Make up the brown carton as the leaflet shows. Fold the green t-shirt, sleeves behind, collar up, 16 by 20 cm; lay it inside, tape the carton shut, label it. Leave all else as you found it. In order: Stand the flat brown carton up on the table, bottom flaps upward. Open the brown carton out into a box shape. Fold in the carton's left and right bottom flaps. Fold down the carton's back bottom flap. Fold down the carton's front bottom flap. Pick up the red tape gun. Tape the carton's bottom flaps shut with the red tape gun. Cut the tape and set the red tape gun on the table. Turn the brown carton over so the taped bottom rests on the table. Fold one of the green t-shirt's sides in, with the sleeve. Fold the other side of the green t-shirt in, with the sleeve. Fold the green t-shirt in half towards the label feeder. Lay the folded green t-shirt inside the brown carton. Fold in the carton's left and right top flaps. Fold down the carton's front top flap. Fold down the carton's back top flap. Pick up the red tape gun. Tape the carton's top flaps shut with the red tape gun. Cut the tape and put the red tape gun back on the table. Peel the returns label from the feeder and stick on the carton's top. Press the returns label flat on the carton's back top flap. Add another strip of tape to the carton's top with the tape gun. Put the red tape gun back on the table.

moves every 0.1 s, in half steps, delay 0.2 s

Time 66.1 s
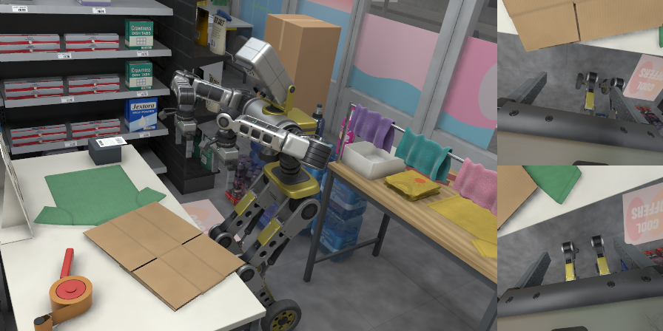C528 R459693646500600500455500589110e446648716 L499684579500600500455500589110e567641557

hold
B500500504
B500500515
B500500529
L502500499 B500500543
R501500497 B500500554
L502500499 B500500563
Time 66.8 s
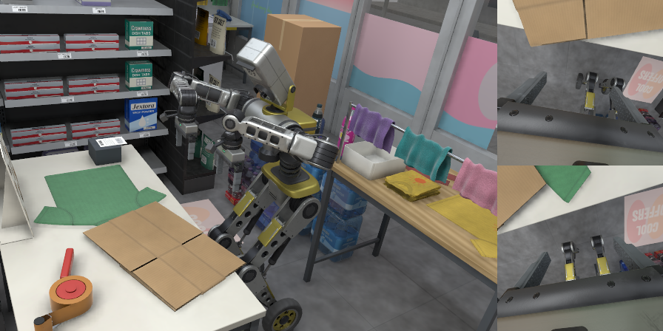C528 R463693638500600500448500585110e444648707 L508684575500600500448500585110e577641559

R502500499 L502500499 B500500569
B500500571
B500500570
B500500567
B500500560
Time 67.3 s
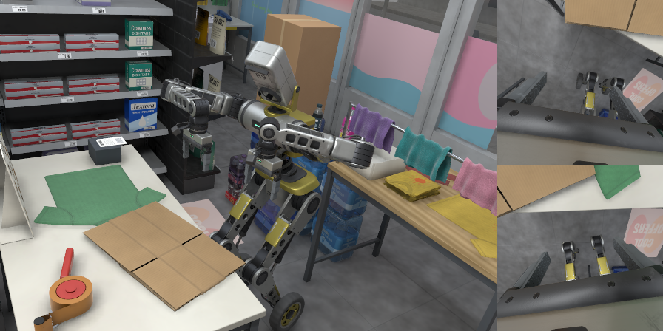C528 R477693616500600500428500569110e441648678 L537684566500600500428500569110e609641569

B500500550
B500500539
R498500501 B500500525
L498500501 B500500511
R496500502 L496500500
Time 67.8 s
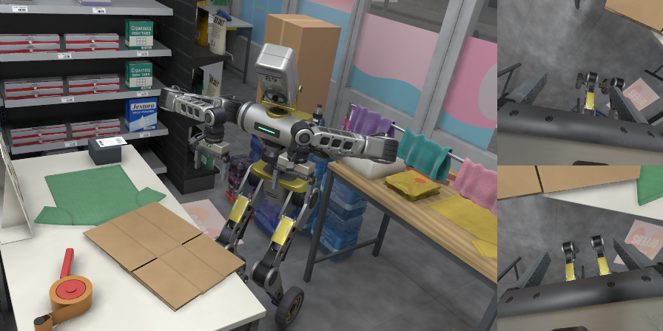C528 R490693603500600500417500555110e444648658 L558684565500600500417500556110e627641580

R498500501
L500500500
hold
hold
hold
R498506496495514498496
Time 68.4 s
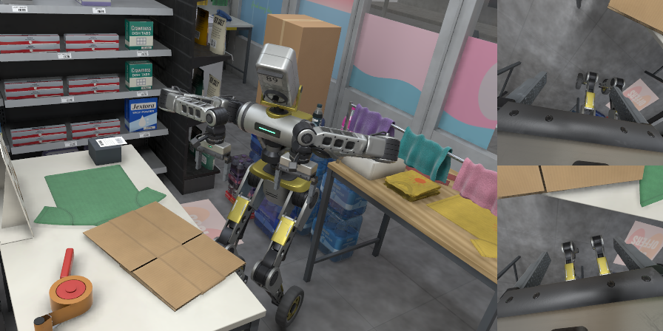C528 R490693603500600500417500555110e444648658 L558684565500600500417500555110e627641580

R495512494487526496492
R494516492484530495500
R494516492484532495496
R494514492486532494500
R495514494486530494497
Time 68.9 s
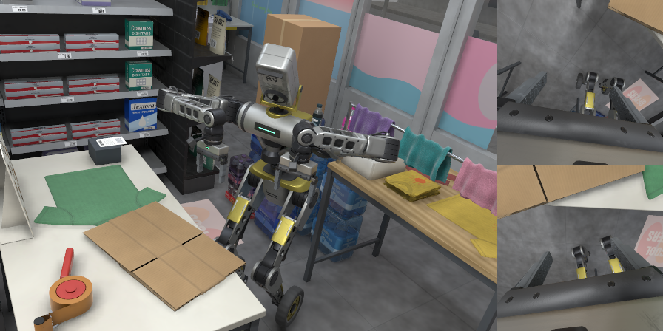C528 R489696602502599489431510572098e440650662 L558684565500600500417500555110e627641581

R495514494484530495500
R494514492484532495496
R494514492487532496500
R492514493487530496496
R492514493484530495500
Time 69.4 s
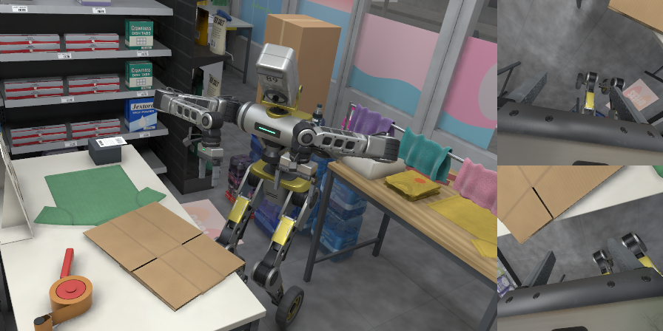C528 R487700600502597474456524586091e437653666 L558684565500600500417500555110e627641581

R492514493484530495496
R492514493486530494500
R492512493486532494496e496502509
R492512493485532497500
R492512493485530497496
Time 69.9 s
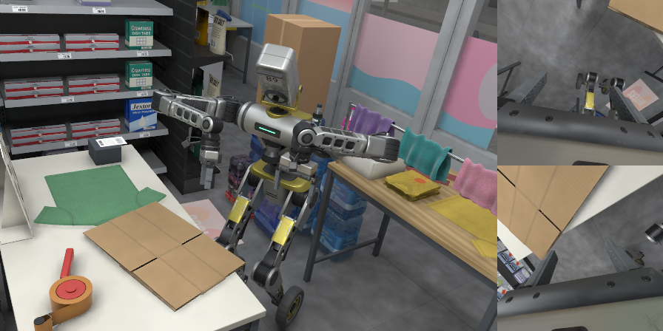C528 R485704598497592461484538591079e434655670 L558684565500600500417500555110e627641581

R490514494486530494500
R490514494486532494496
R491514496484532495500
R493514495485530497497
R490514494487530496500
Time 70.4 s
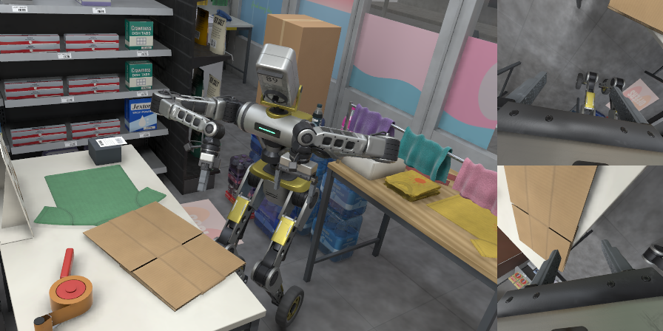C528 R482708596488586450513551585071e434658670 L558684565500600500417500555110e627641581

R491514496486532494496
R491512496484532495500
R490512494484530495496
R488514495486530494500
R489516497485530497492
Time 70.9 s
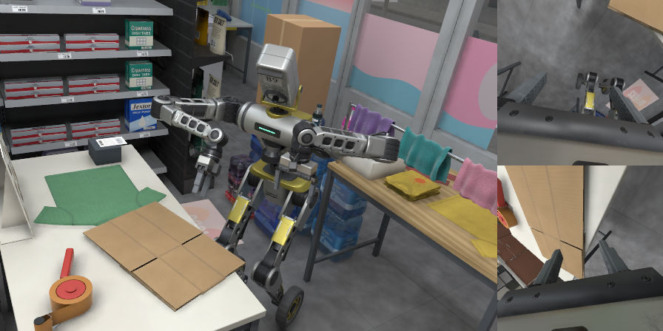C528 R480712594476579443539561569060e434662668 L558684565500600500417500555110e627641581

R491522491481518507500e509514482
R492530488479506515493
R491532487477500521500
R491534487475500522493
R494534488474500520500e514526479
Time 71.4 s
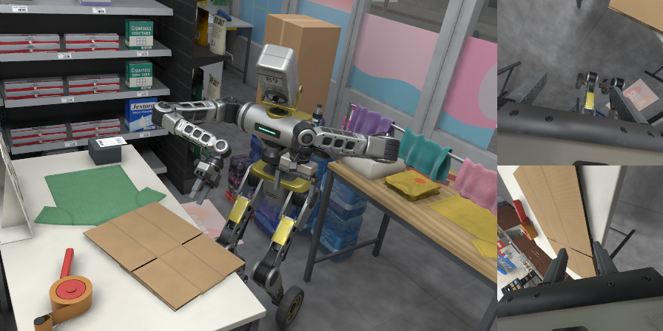C528 R477718592462565434542576550045e436668664 L558684565500600500417500555110e627641581

R499532489476500519492e532466452
R499530489478498518500e568402418
R492528488481500519500e598396407
R486518494487502514500e583434435
R491506500494502505500e538474474
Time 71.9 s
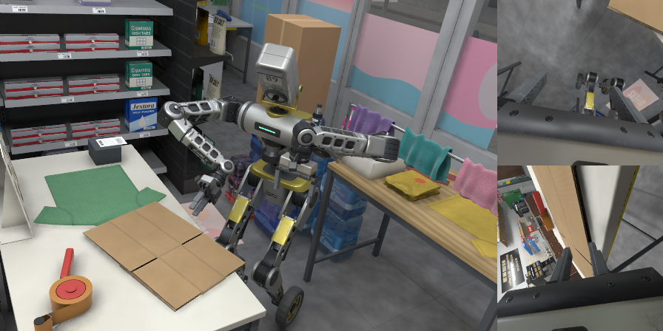C528 R476727589453540421526591531030e451656648 L558684565500600500417500555110e627641581

R496500502e508492494
hold
hold
R501506497503506501500
R499510489504512503500
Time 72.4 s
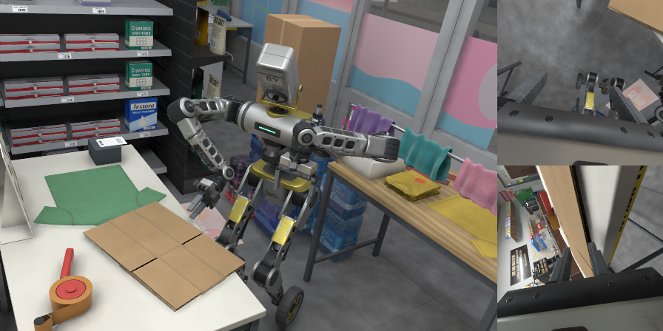C528 R475728588452537421524593529030e456653644 L558684565500600500417500555110e628641580

R501512484505516504500
R501512484505518504500
R499508485504514503500
R494504488
R493504490
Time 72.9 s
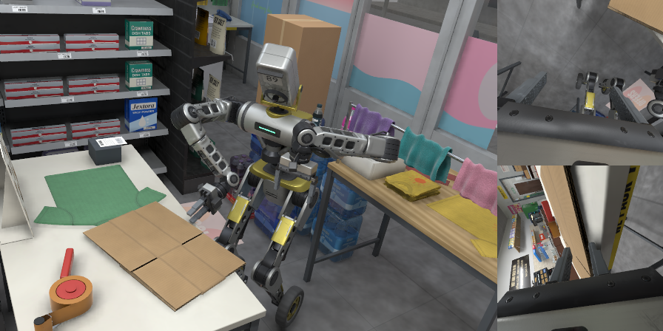C528 R475730585440538429525593529030e461657640 L558684565500600500417500555110e628641580

R490506489
R491506491
hold
hold
R492504493510500493500
R490504494520498485500
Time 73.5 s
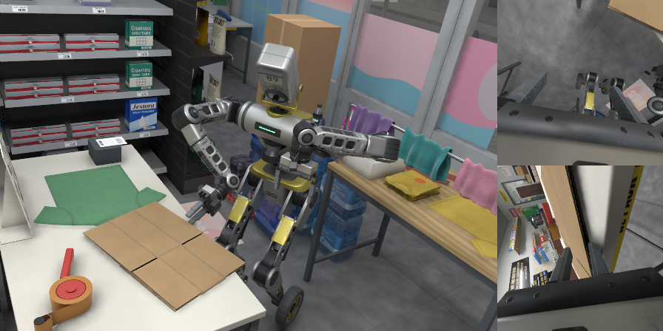C528 R474731583440538430525592529030e460657640 L558684566500600500417500555110e628641581

R491506496524498481500
R494506496523500479500
R496504497513500486500
R498504501504500495500
R500502500
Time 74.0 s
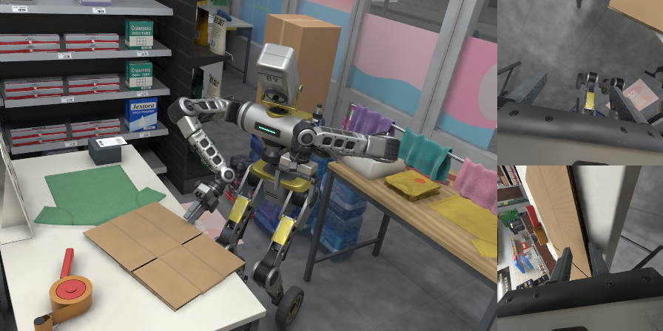C528 R473731582447558438538581544030e455652645 L558684566500600500417500555110e628641580

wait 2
R499504498
R498506496
R497506495
R495506494
R494506492
R493506490
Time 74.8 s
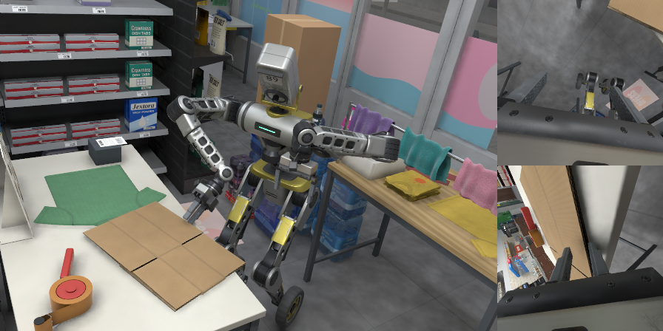C528 R473731582448559438538581545030e455652645 L558684566500600500417500555110e627641581

R492506488
R490504489
R491502491496500505500
R493500495492500506500
R496498497492500506500
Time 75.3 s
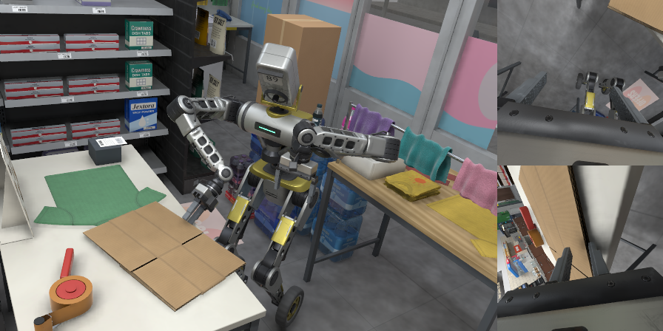C528 R472731581448559438538581545030e455652645 L558684566500600500417500555110e628641580

R498496496492500506500e512500492
R499494498489500510500
R500490500485500514500
R501492502484500513500
R502492499484500513500
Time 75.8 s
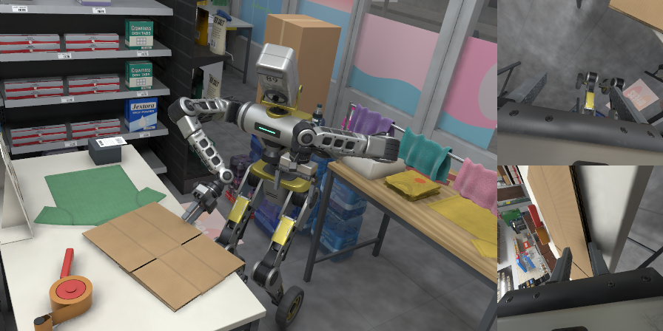C528 R471730580444549434532587538030e458653643 L558684565500600500417500555110e627641581

R500490500485500514500
R500492500485500514500
R501494502484500513500
R501492502484500513500
hold
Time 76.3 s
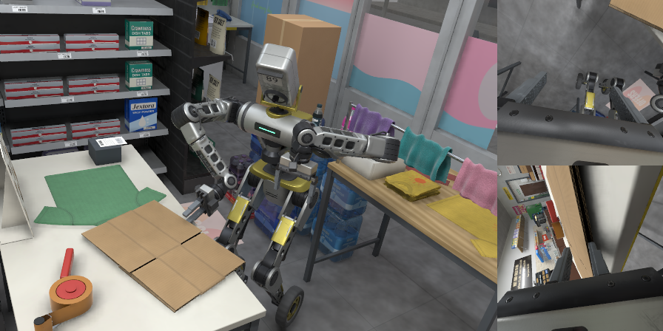C528 R471728581439531427520595524030e461658639 L558684565500600500417500555110e627641581

R500498500497500504500
hold
hold
L464512487494502505489
L428522474487504509478
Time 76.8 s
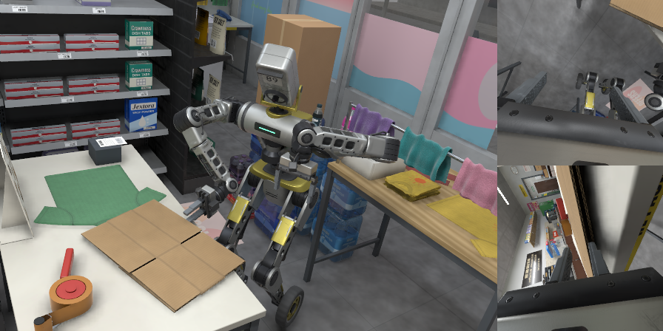C528 R472727581437524426515597519030e463659638 L558684565500600500417500555110e627641581

L414526468485506510500
L414526468486506512489
L414526468486506512500e443492485
L414526468484506513489e442492487
L415526470484506513500
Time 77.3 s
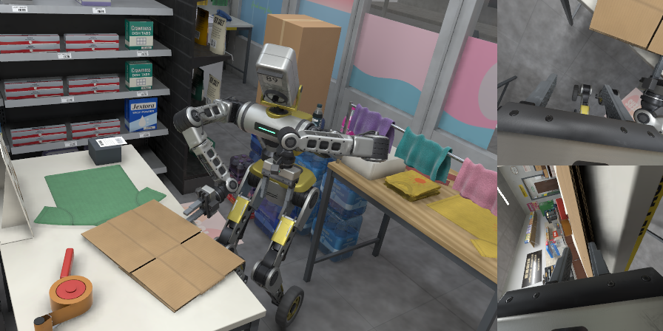C528 R472727581437524426515597519030e463659638 L538690558492599489419500559077e613639575

L415526470484504513489
L414526468484504513500
L413526471486506512489
L416532480489506510500
L416540489490504507489
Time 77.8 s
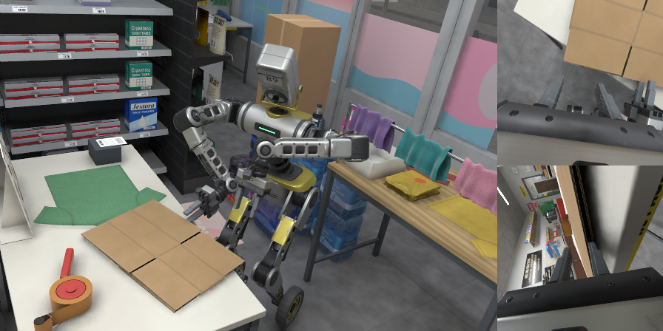C528 R471727581437524426515597519030e462659638 L515698550481595476422500563045e595640572

L414544495490504507500
L415546496493504508489e426520504
L417546496493504508500
L417544496492504506489
L415544496492502506500
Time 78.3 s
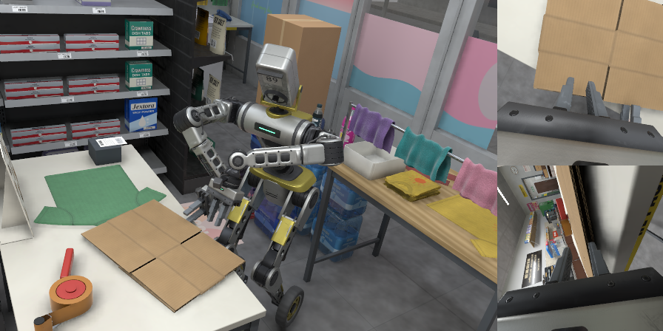C528 R472727581437524426515597519030e462659638 L492709547473591470425500566022e575646572

L415544496493502508489
L415544496493504508500
L422542497492504506500
L452536498
L483530498
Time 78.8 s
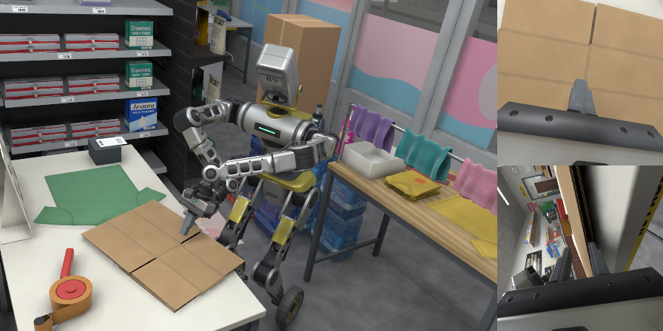C528 R472727581437524426515597519030e462659638 L469721546467588465427500568000e555658578

L501528497
L500526500
L500516500
hold
hold
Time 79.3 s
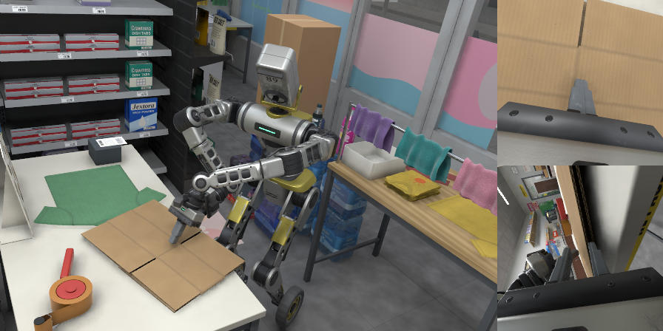C528 R471727581437524426515597519030e462659638 L465729546466587464427500569000e552662579

hold
L500502500
L500504500
R500498500499502498500 L500506500500502500500
L500506500
R499498498
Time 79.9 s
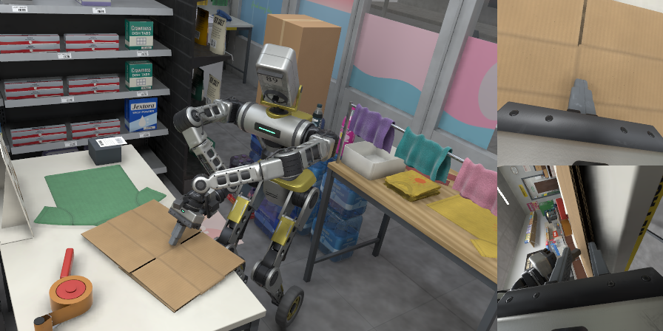C528 R472727581437524426516597518030e462659639 L465730546466587464428500569000e552663579

L500504500
R498498496 L500504500
R498498496 L500504500
R495496496
R495494496498500501500
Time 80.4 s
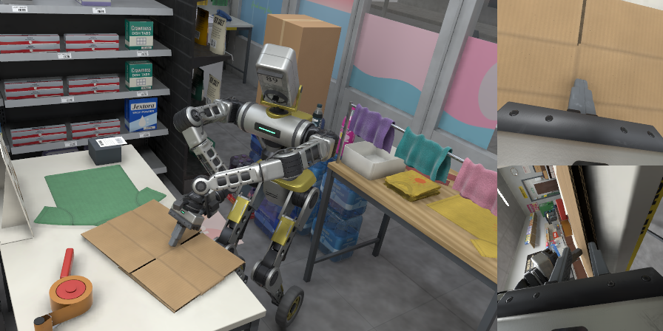C528 R471727580437524426516597518030e462659639 L465731546465587464428500569000e552663579

R495492496 L501502502
R497492495497500504500
R497492495 L500502500500500500500
R497494495
R495492496496500502500
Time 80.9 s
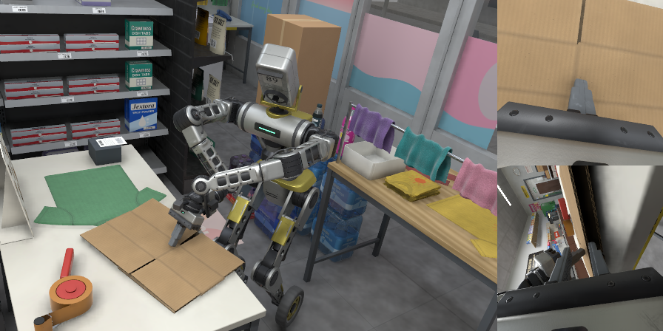C528 R470725579437523426514597517031e462658639 L465731546465586464428500569000e552663579

R495494496
R496496497 L503504501
hold
R499498498
hold
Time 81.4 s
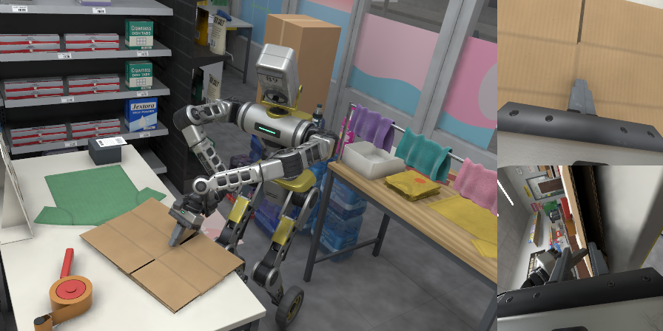C528 R470724579437521426514598516031e462657639 L465731546465586464428500569000e552663578

hold
R499500498 L503506501
R498504496 L503510501
L501512502
R498504496498498501500 L501512502
R498504496 L501514502
R498506496 L501516502
R498504496 L503516501
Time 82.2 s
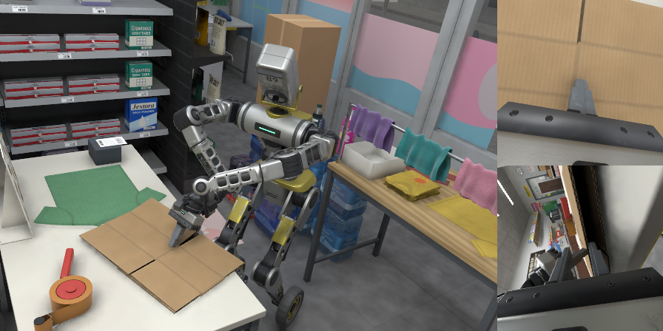C528 R470725578437521425513598516031e462658639 L465732546465586463428500569000e552664579

R498502496
R498502496 L503518501
R498502496 L501520502
R495502496 L501522502
L503524501
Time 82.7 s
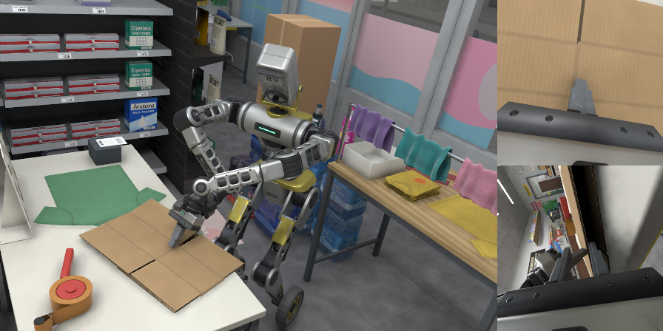C528 R469726578437521425513598516030e462659639 L465732546464586463428500569000e552664579

R496502497
R496502497 L503526501
hold
R498502496
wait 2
R495502494
R492504488499500503500 L501524502
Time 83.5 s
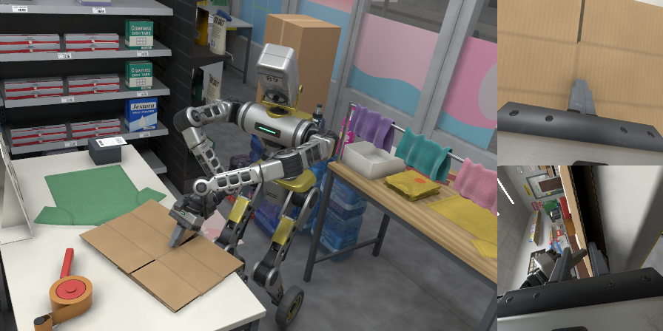C528 R469726578437520425513598515030e462659639 L465732546464586463428500569000e552664578

R489504488497502504500
R489504488 L501522502
R490504489498500501500
R489504488498500501500 L503520501
R489504488
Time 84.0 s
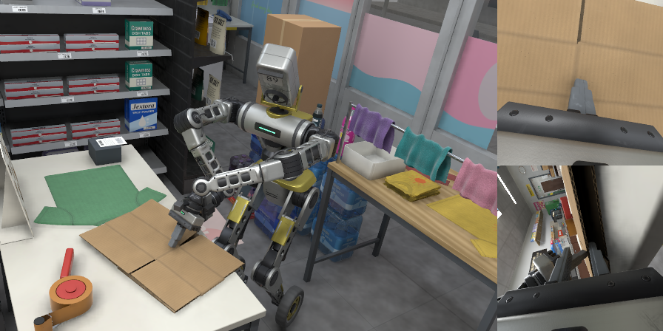C528 R467727575436518425512598514031e463661638 L465732546464586463428500569000e552664579

R490504489
R490502489
R490502489
R488502486
R485502483
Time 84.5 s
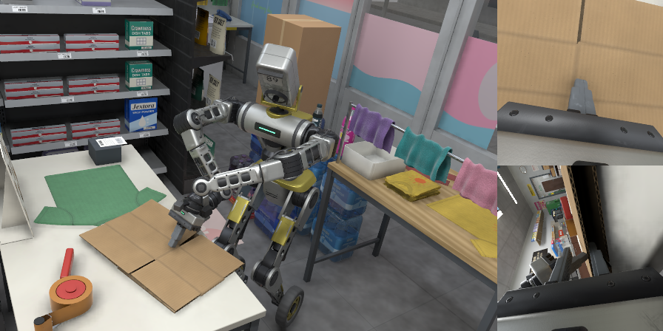C528 R466728573436518425512598514030e462661638 L465732546464586463428500569000e552664579

hold
hold
hold
R491496491498500501500 L501510502
R495492496501500497480e501484502 L503494501
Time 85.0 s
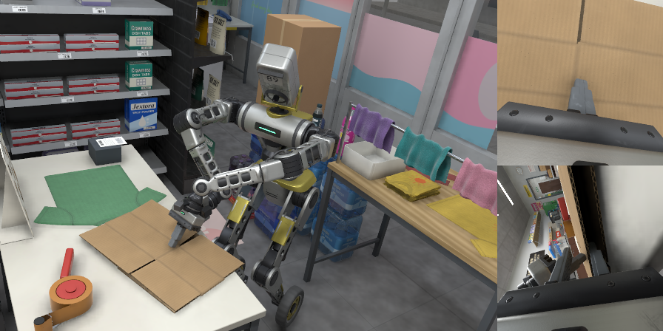C528 R465728573436521426513598516030e462661638 L465732546464586463428500569000e552664579

R498490496 L503456501
R499492498498498501495 L506426499
L518434482
R501500502500498500497 L533462463
L541476457
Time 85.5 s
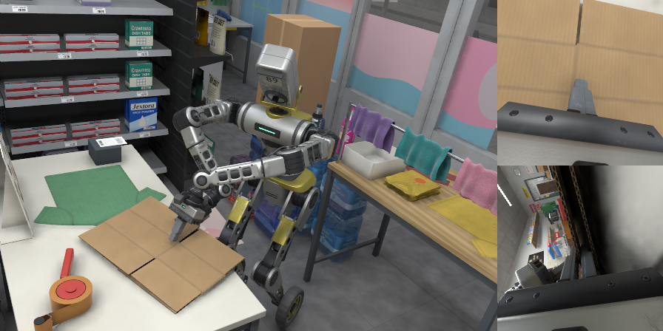C528 R465727573437522426515597517006e462658639 L466721545465586464428500570000e555657577

L541474457
L541476457
L538480460
L524488476
R502500499502500499500 L507494492
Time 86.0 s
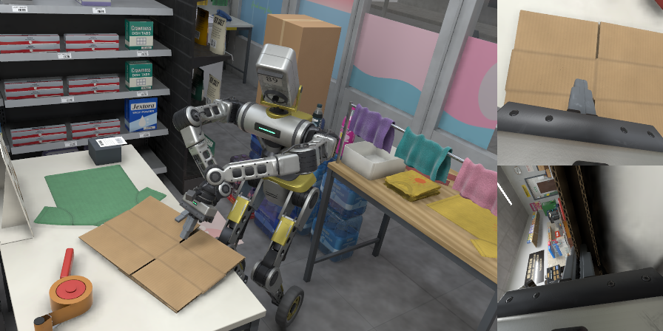C528 R465727573437522426514598517003e462659639 L477714534465587464428500569000e565655573

hold
L500500500
Le498494501
R500494500 L500494500
R500484500e498482501 L500482500e498478501
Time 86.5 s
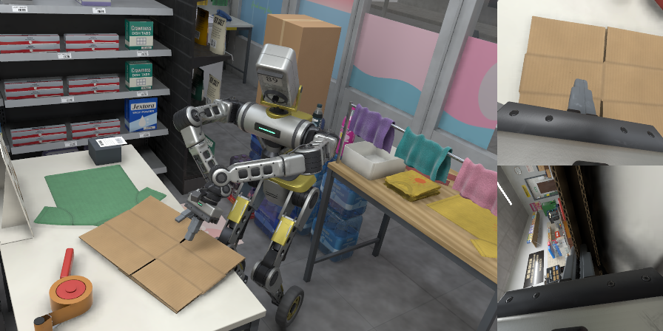C528 R465727573437522426514598517003e462658639 L479713532465587464428500569000e566654573

R500470500e498468501 L500470500e500466500
R500458500e498458501 L500458500e500456500
R500448500e499450503 L500452500e500454500
R500446500e499448503 L500448500e501452502
R500452500e498456501 L500452500e500458500
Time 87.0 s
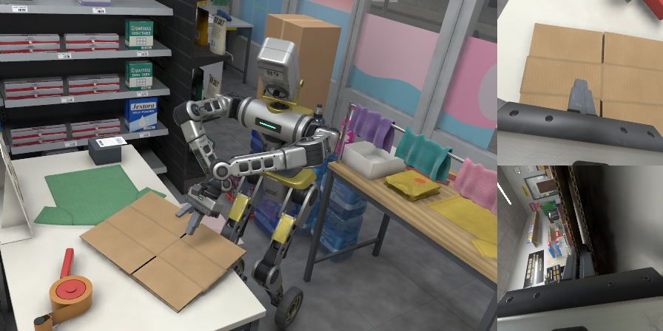C528 R465719573437523426514597518003e462649639 L479705532465587464428500569000e566644573

R500458500e500460500 L500460500e500460500
R500460500e502462499 L500462500e500460500
R500458500496500502500e500462500 L500460500e500460500
R500458500e500462500 L500460500e502460499
R500458500e500460500 L500458500e502458499
